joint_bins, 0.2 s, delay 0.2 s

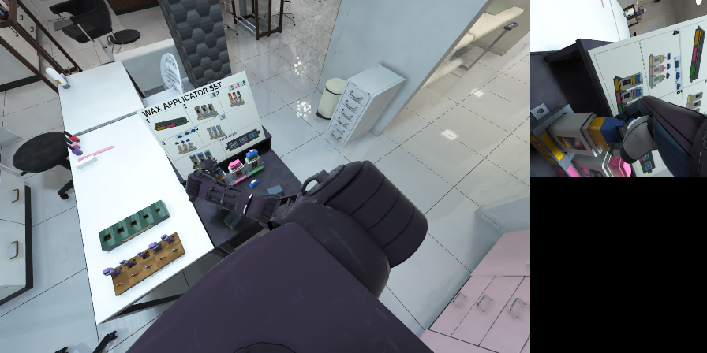R joints 16 4 -26 82 -37 -75 27, 511 -161 143, -1 -53 -85, 99 -13 7, 18, tips 9 23 104, 20 53 105, 6 53 105, -9 36 47, -18 35 42. Torso joints 815. Base. Head -44 61. Camera 93 -46 784, 35 -34 -87, -69 -72 0

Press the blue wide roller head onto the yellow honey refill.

128 128 129 136 129 122 123 10 128 128 128 128 128 128 128 128 128 128 128 128 128 128 128 128 128 128 128 128 128
